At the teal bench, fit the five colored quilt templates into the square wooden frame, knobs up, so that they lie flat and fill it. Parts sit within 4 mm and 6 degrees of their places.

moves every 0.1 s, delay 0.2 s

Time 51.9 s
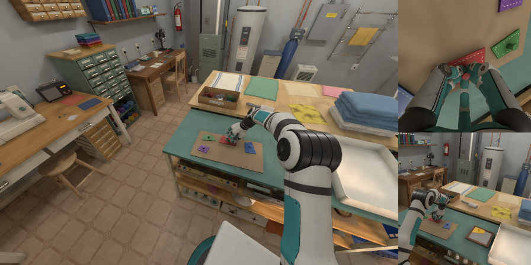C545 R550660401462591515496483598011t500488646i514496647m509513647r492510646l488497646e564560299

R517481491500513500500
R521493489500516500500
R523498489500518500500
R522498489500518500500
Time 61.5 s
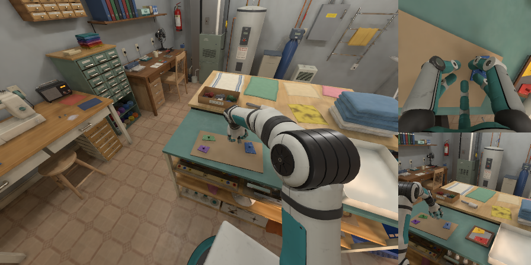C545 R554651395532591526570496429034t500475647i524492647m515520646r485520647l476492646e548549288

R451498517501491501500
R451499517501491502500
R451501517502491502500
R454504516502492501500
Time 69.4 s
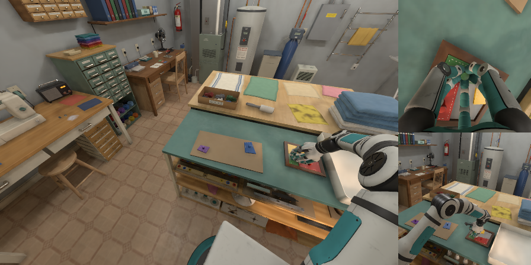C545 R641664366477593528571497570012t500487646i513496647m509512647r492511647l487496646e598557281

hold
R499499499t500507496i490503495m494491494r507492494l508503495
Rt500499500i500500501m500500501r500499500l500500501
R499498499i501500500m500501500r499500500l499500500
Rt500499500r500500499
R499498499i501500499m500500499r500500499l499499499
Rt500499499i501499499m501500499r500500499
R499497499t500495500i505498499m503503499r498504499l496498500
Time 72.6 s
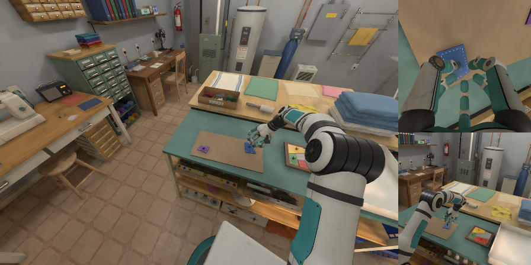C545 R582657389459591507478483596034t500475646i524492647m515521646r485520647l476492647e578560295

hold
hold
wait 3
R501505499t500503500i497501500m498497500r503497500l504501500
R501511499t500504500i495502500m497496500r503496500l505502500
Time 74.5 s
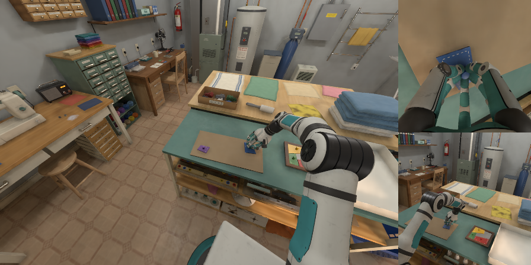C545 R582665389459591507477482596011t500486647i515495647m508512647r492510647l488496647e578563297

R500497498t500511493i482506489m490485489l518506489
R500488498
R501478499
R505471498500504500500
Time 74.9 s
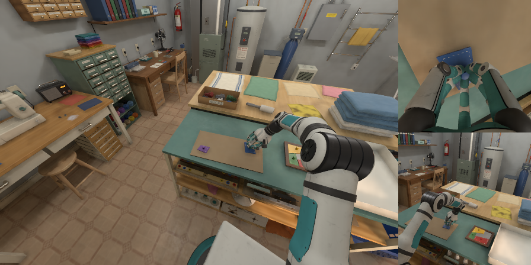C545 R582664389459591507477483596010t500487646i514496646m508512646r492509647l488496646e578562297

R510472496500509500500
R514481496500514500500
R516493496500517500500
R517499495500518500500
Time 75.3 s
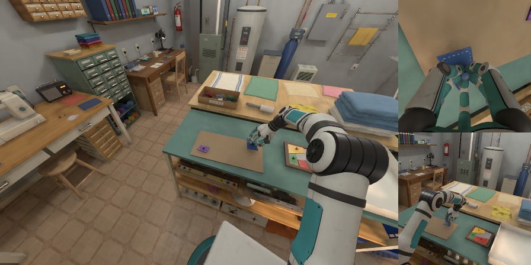C545 R586652388461591512490482598010t500487646i514496646m508512646r492509647l488496646e578556292

R517498495500519500500
R517498495500518500500
R517499495500518500500
R517499494500519500500
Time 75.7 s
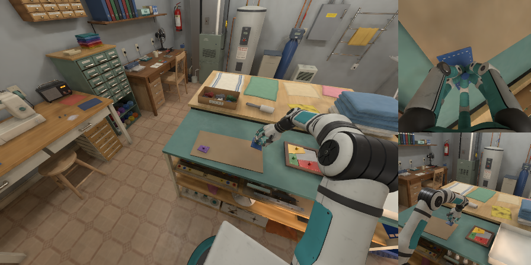C545 R592652387465591521514483597010t500486646i514496646m508512646r492509647l488496646e579553287

R516498495500518499500
R517499495500518499500i481505489r512486489
R517499495500519500500
R517499495500518500500
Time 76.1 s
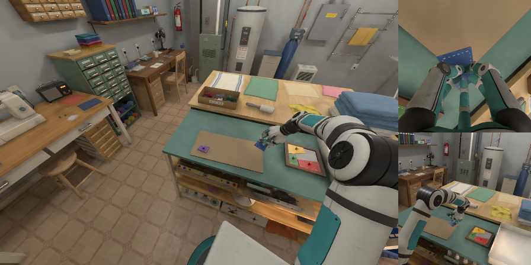C545 R600652386472591530541483590010t500486646i514496646m508512646r492509647l488496646e580550283

R516499496500518500500
R517498495500518500500
R517498495500518499500
R517499495500519499500
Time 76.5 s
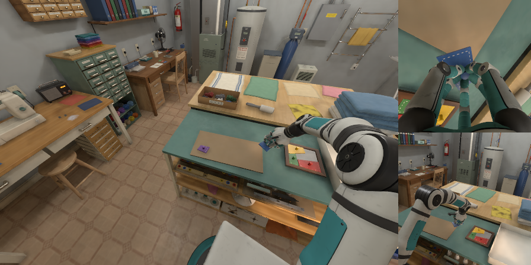C545 R607652385482591536564483575010t500486646i514495647m508511646r493509647l488496646e580547280

R516499496500519500500
R516498496500518500500
R516499495500518500500
R517499495500518500500
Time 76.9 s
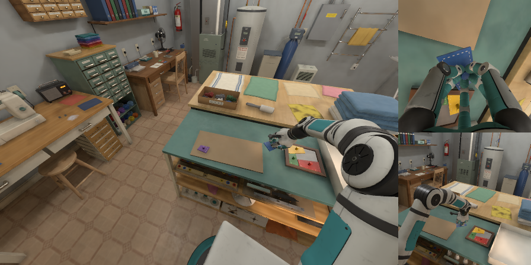C545 R615652384493591540583483554010t500486646i514495647m508511646r493509647l488496646e579546278

R517499496499518500500
R517499496499518500500
R516499496500519500500
R516499496500519499500
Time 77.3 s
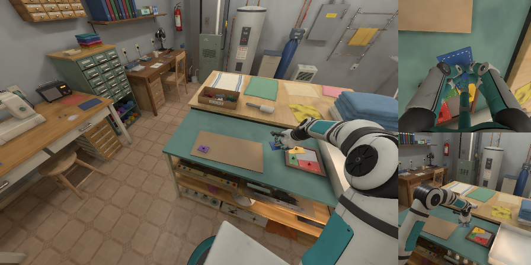C545 R623652382504592539594484529010t500486646i514495647m508511646r493509647l488496646e580546278

R517499496500518499500
R517498496500518500500
R517499495500519500500
R517499496500519500500
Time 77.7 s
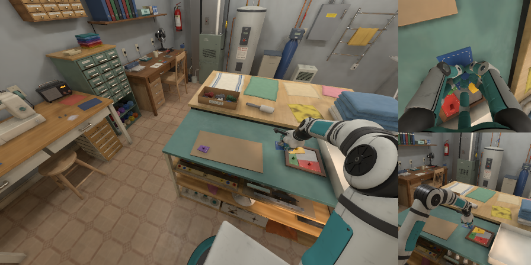C545 R631652381515592537599483502010t500486646i514495647m508511646r493509647l488496646e580546278

R517498496500519500500i481506488m491485489r512487489l517505490
R517498496500518500500
R516499496500518500500
R517499496500519500500
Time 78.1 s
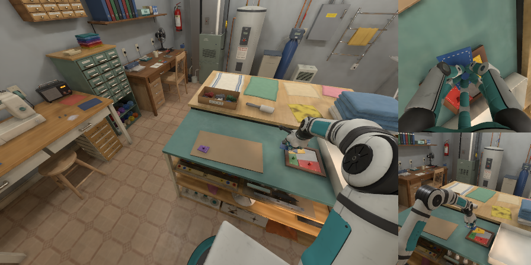C545 R638652380524592531595484474010t500486646i514495647m508511646r493510647l488496646e581548280

R517499496500519500500t500508496i486504492m493489493r509491493l512503494
R517499496500518500500
R517499497500518500500
R517499496500519500500l512504493
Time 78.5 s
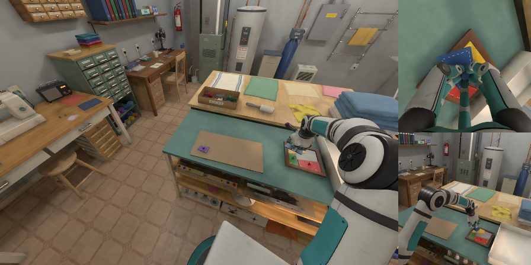C545 R646652379531592522584484448011t500486646i514495647m509511646r493510647l488496647e583551283

R517499496500519500500
R517499496500518500500
R517499496500518500500
R517499497500518500500
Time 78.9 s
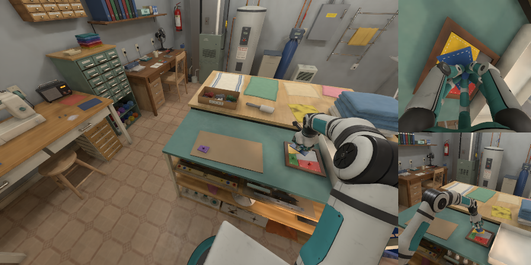C545 R655652377536592511563484424011t500486647i514495647m509511646r493510647l488496647e586555287

R517499497500518500500
R517499496500518500500
R517499496500518500500
R517499496500518500500
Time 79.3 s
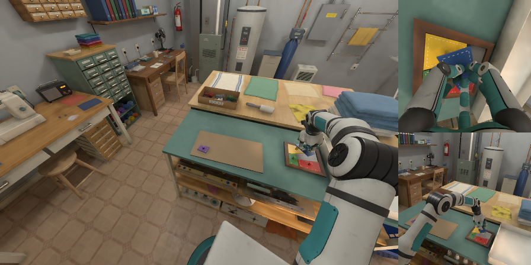C545 R661653376538593502543484411011t500486647i514495647m509511646r493510647l488496647e590562291

R517499496500519500500
R518500496500519500500
R517503497500517500500
R511514497500511500500
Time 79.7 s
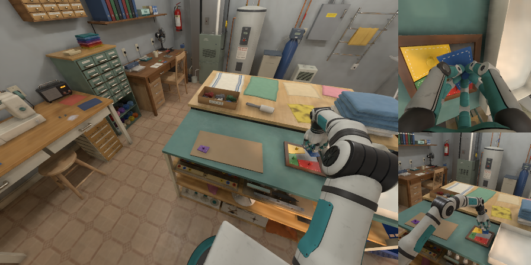C545 R669652374536593491516484403011t500486647i514495647m509511646r493510647l488496647e595571296

R505523498500505500500
R501516499
R500504499
hold
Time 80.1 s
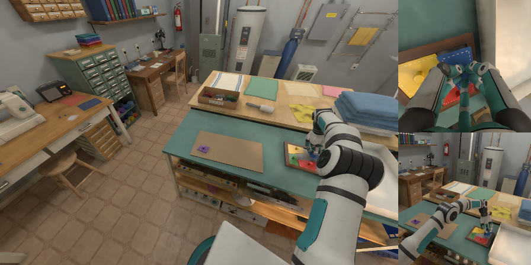C545 R673660374534593485502484401011t500486647i514495647m509511646r493510647l488496647e598578299

hold
R500500499t500509494i485505491m493490493l512503493
R500502498502500501500
R500503498503500501500
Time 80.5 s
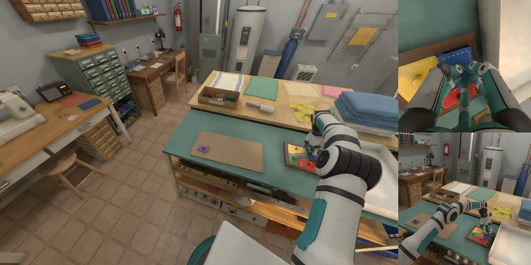C545 R673660374535593486502484401011t500486647i514495647m509511646r493510647l488496647e598578299

R500503497502500501500
R500503498
R500504499
R500504499
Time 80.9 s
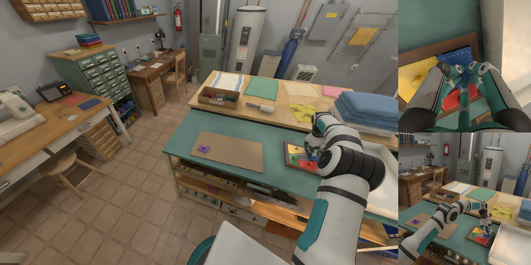C545 R673662374533594488502487401011t500486646i514495647m509511646r493510647l488496646e598577298

R500503499
R500502498
R501501499
R502500499
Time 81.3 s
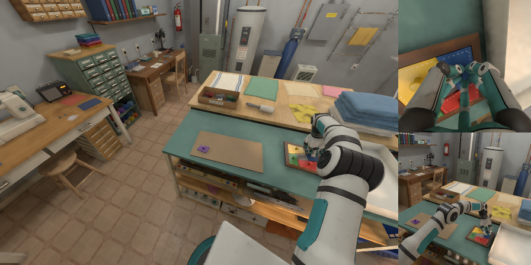C545 R673664374533594488502487401011t500486646i514495647m509511646r493510647l488496646e599578298

R502500499
R502499500t501509495i484505490m492489492l513503493
Rt501509495
Rt501510495i483505490m491487491r510489491l515503492
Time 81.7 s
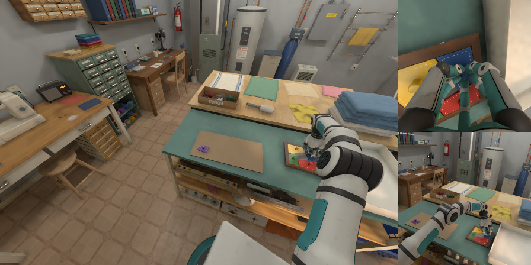C545 R673664374533594488502487401011t500486646i514495646m509511646r493510647l488496646e599579298

Rt501511494i482506489m490486490r511487490l517503490
Rt501512493i481506488m490485489r512486489l518503490
Rt501509495i485505491m492489492r509489492l514503492
Rt500503499i495501498m497496498r503496498l505501498
R502498499t500499500i500499500m501500500r500501500l499500500
Ri501500500m501500500
R501498499t500499499m501500499r500500499
R501497499i501500499m501501499r500500499l500499499
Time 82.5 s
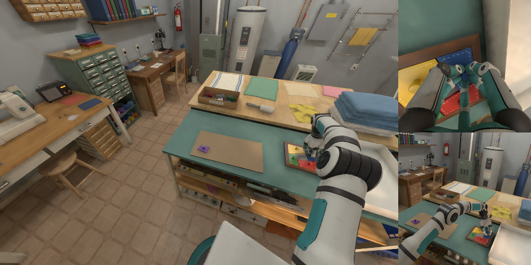C545 R673664374533594488502486401014t500485647i515495647m509513646r491511648l486496647e599579299

Rt500497500i503499500m502502500r499502499l498498500
R501497498t500492500i506498500m504506500r496507499l492496499
R500495498t500491501i508497501m505507501r493510499l489495500
R500484498m503505501r495508500l492497500
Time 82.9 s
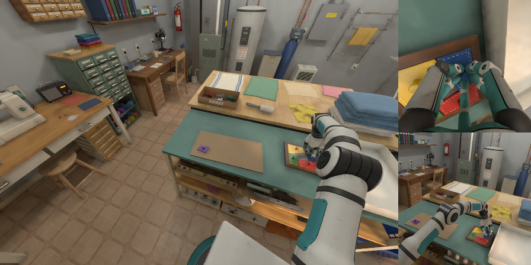C545 R674663374533594488502487401018t500483646i517495646m511514646r490513647l484495647e599578298

R498473499500499500500r498503500l496499500
R487471500501497500500l500500501
R473475500501495500500l501500500
R460484501501492499500
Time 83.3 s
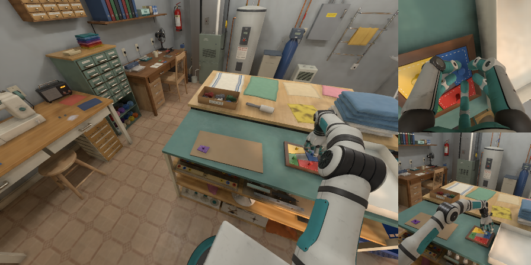C545 R673655374533594489503487401034t500475647i524492647m514520647r485521646l475492646e597573296

R452494503501490499500
R449499503501489500500
R449500502501490500500
R450499502501490500500
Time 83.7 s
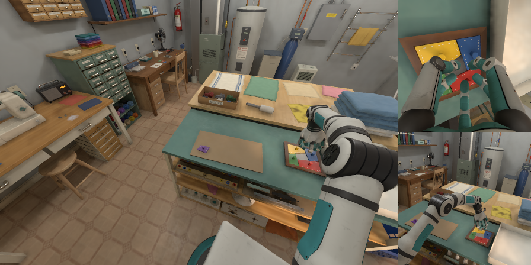C545 R655650375536593495516488402034t500475647i524492647m514520647r485520646l476492646e586559291

R450499502501490500500
R449499502501489500500
R449499502501489500500
R450499502501490500500
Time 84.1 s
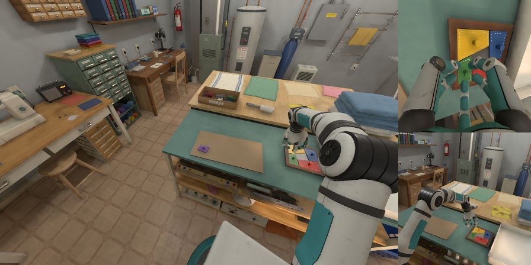C545 R632650377537593502531490406034t500475647i524492647m514520647r485520646l476492646e575551287

R450499502502490500500
R450499502502490501500
R450499502501489501500
R450499502501489500500
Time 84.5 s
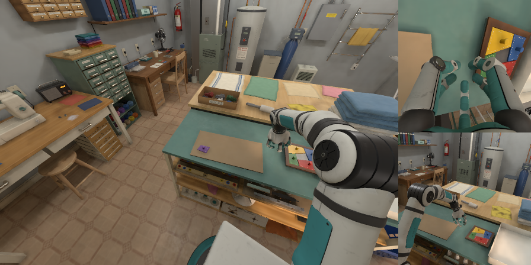C545 R610650378537592510546492412034t500475647i524492647m514520647r485520646l476492646e566546282

R449499502501490500500
R449499502501490501500
R450498502502489501500
R450499502502489501500
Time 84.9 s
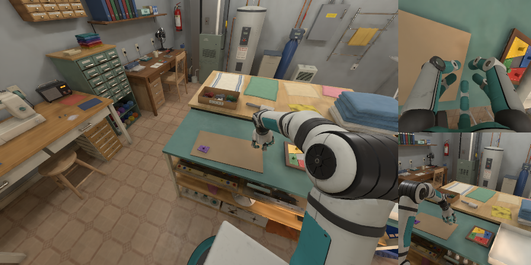C545 R587650380535592517560493420034t500475647i524492647m514520647r485520646l476492646e559543279

R450499502501490501500
R450499502501490501500
R450499502501489501500
R450499502502489501500
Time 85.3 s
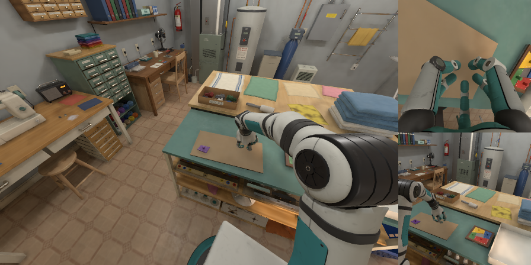C545 R565650381531592524572494431034t500475647i524492647m514520647r485520646l476492646e552542277

R450499503502490502500
R450499502501490502500
R450499502501489501500
R450498502501489501500
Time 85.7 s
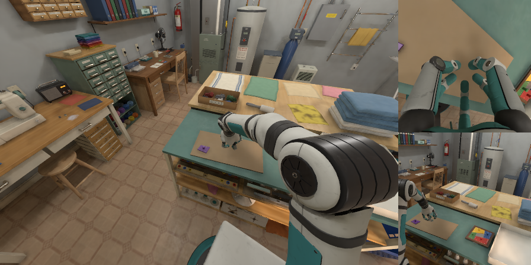C545 R542650383525592531582497443034t500475647i524492647m514520647r485520646l476492646e545542277

R451499502501489501500
R451502502501489502500
R454506502501490502500
R466513502501493501500
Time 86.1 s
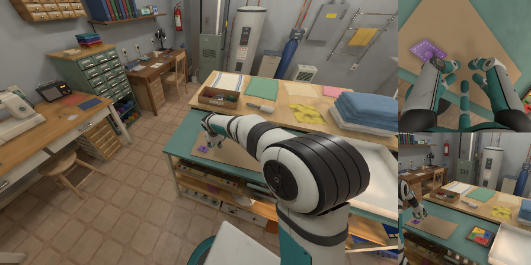C545 R520650384519592536591498458034t500475647i524492647m514520647r485520646l476492646e539544278

R480519500501496501500
R492513499
R499503499
hold
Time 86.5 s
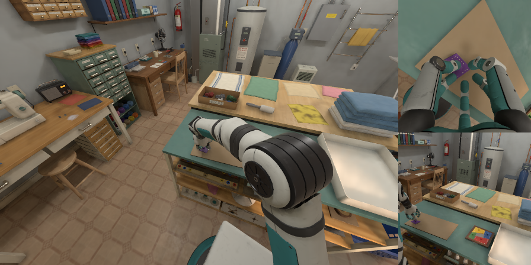C545 R507657385514591538594500466034t500475647i524492647m514520647r485520646l476492646e534547281

R501499499
R501500499t500502500i498501500m499498500l501501501
R501505499t500506500i494502500m497495500r502497501l504502501
R501511499l505502500
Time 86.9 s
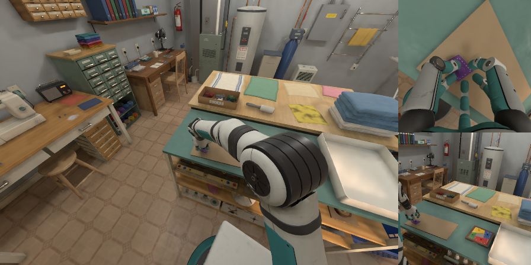C545 R506657385514591538594500466034t500475647i524492647m514520647r485520646l476492646e534547281

R500513499t500506499i494502499m497495499r503496500l506502499
R500512498t500506499i494502499m496495499r504495499l506502499
R501508498t500505500i495502500m497496500r504495500l505502500
R501504499t500504500i495501500m497496500r503496500l505501500
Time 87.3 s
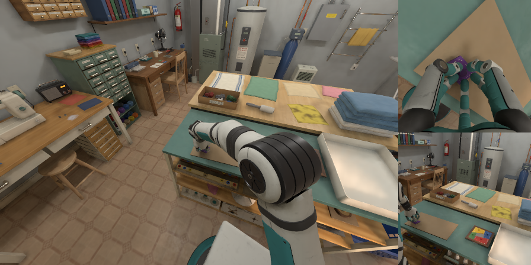C545 R507662385514591538594500466022t500482646i518494647m511515647r488517647l482494647e533549283

Rt500499500i495502500m501500500r503496500l505501500
R500501498i499500500r503495500l501500500
Rt500504498i494502497m496495497r503495497l505502497
Rt500510496i487504492m491489493r507490492l511504493
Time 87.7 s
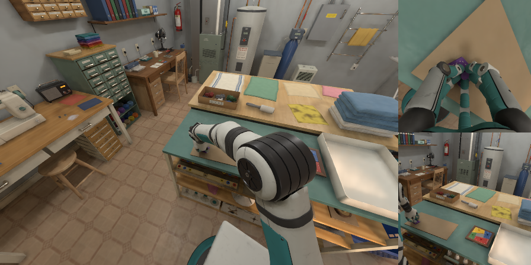C545 R507664385514591538594500466016t500484647i514495648m510513647r491513648l486495647e533550284

Rt500514493i481506487m487484489r510485488l517506489
Ri481506487m488484488r511485488l517506489
R501499499i482506488
hold
